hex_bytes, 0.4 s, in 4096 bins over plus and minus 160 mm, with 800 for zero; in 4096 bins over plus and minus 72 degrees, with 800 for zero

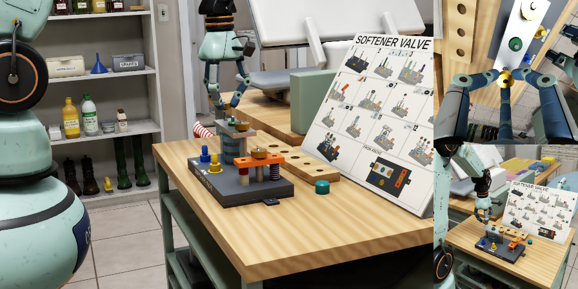R 5 196 1055, 0 100 0, -99 0 -13, 24, tips 0 -20 146, 17 9 146, -18 10 146. Base. Camera 340, -1 26 96, 100 5 0

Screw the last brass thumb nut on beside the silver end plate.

81080082780C8107FFF02800800800800800800800800800800800800
